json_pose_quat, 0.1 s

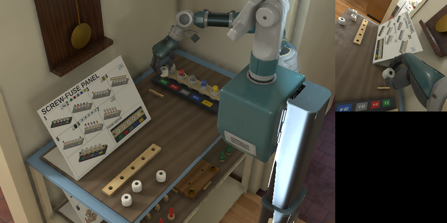R 567 -215 209, 0 1 -100, 37 93 1, 27, tips 15 26 124, 24 69 125, 7 68 125, -10 43 55, -22 42 51. Base. Camera -354 931 1309, 46 -58 -67, -79 -62 0
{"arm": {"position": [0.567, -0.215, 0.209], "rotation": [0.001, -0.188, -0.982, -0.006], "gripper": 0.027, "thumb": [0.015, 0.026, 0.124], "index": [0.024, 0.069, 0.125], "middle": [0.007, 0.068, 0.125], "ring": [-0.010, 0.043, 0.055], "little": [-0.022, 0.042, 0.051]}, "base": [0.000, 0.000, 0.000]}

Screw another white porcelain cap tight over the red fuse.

{"arm": {"position": [0.577, -0.268, 0.197], "rotation": [0.001, -0.172, -0.985, -0.001], "gripper": 0.012, "thumb": [0.017, 0.043, 0.120], "index": [0.022, 0.058, 0.122], "middle": [0.006, 0.061, 0.122], "little": [-0.021, 0.041, 0.051]}}
